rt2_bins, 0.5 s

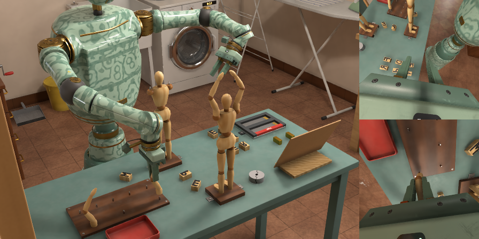R 611 -262 119, 1 0 -100, -95 30 -1, 16. L 456 281 276, -15 -69 -71, -97 25 -3, 41. Base. Camera 1588 -1140 1049, -61 63 -48, 74 67 -4

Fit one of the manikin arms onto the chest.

0 99 155 202 128 128 128 255 128 128 128 128 128 128 160 128 128 128
